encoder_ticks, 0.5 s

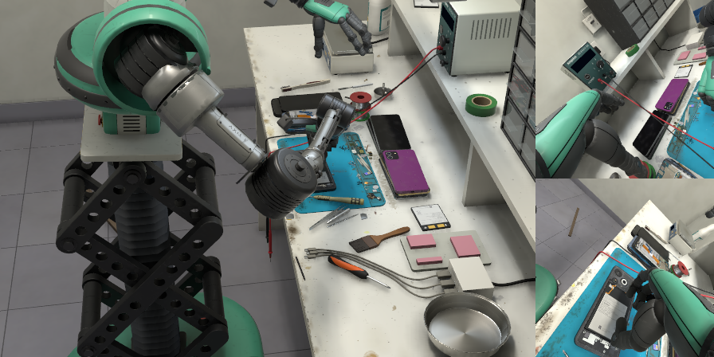R joints 50 29 -77 98 70 -53 -33, 362 59 797, 1 0 -100, -5 100 0, 21, tips 16 22 107, 17 72 108, 6 44 74, -10 40 66, -22 39 59. L joints -14 114 -8 127 6 -2 88, 446 242 974, 25 -18 -95, -77 55 -31, 96, tips 15 12 123, 21 -106 124, 4 -106 125, -13 -107 122, -28 -104 102. Torso joints 295. Base. Camera 75 -1509 1888, 9 81 -58, 99 -12 -1
2622,2374,1169,3167,2846,1447,1670,21,16,22,107,17,72,108,6,44,74,-10,40,66,-22,39,59,1886,3341,1959,3493,2118,2021,3054,96,15,12,123,21,-106,124,4,-106,125,-13,-107,122,-28,-104,102,295,0,0,2048

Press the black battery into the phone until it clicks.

2602,2359,1160,3123,2847,1471,1633,21,16,22,107,17,72,108,6,44,73,-10,41,66,-21,39,59,1886,3341,1959,3493,2118,2021,3054,96,15,12,123,21,-106,124,4,-106,125,-13,-107,122,-28,-104,102,295,0,0,2048
